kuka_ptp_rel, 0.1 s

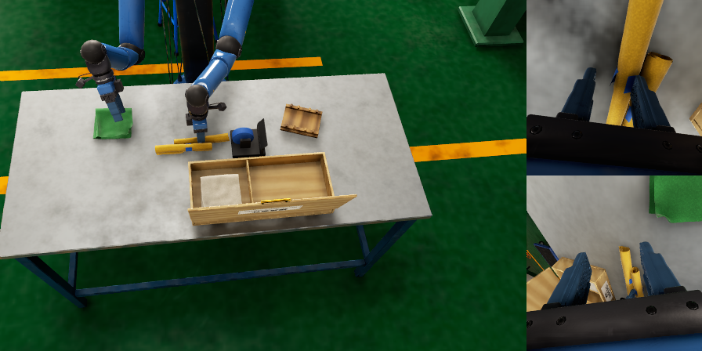R joints 23 19 123 24 -115 -98, 540 -323 1009, 51 18 -84, -86 4 -51, 60. L joints -28 38 72 0 -110 -62, 579 -50 892, 0 0 -100, 100 0 0, 44. Torso joints 636. Base. Camera 1534 -88 2312, -46 15 -88, 18 98 8

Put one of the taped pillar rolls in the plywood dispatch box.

L: PTP_REL {A1 0.15, A2 -0.28, A3 0.09, A4 0.49, A5 0.17, A6 0.02}
L: GRIP(40.8)
